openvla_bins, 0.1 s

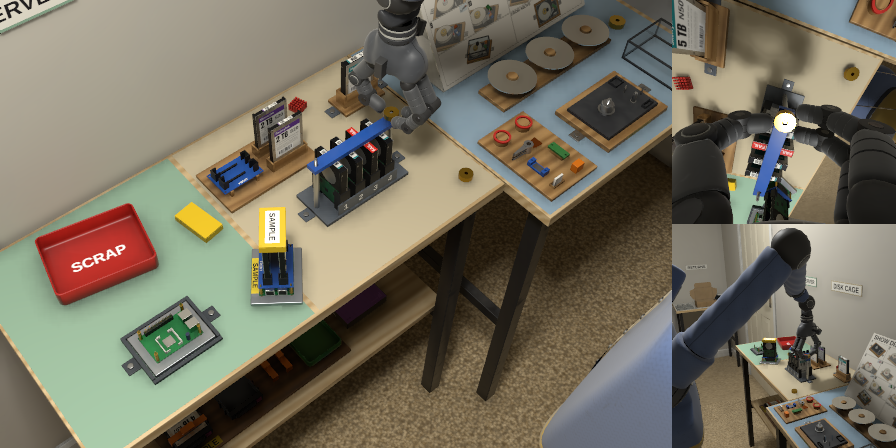R 93 -187 1463, -1 61 79, 80 48 -36, 26, tips 0 -25 158, 15 23 160, -15 23 160. Camera 1170, 0 -61 -79

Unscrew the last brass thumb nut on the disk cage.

129 128 128 128 151 159 43 128 128 128 128 128 128 128 128 128
